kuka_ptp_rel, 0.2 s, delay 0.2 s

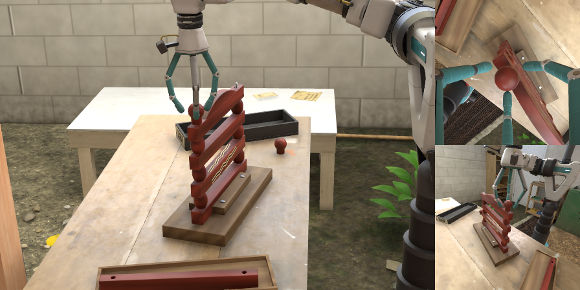R joints 111 35 -92 104 106 -94 153, 573 -99 1053, 0 0 -100, 12 -99 0, 56, tips 0 -34 199, 30 17 199, -30 17 199. Torso joints 325. Base. Camera 494 1457 1612, 2 -92 -39, -100 0 -4

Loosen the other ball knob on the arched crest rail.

PTP_REL {A1 0.00, A2 -0.03, A3 -0.02, A4 -0.05, A5 0.00, A6 0.01, A7 -0.02}
GRIP(28.7)
SET_thumb({thumb_x 0.0, thumb_y 7.1, thumb_z 0.0})
SET_index({index_x -5.3, index_y -3.3, index_z 0.0})
SET_middle({middle_x 5.4, middle_y -3.3, middle_z 0.0})
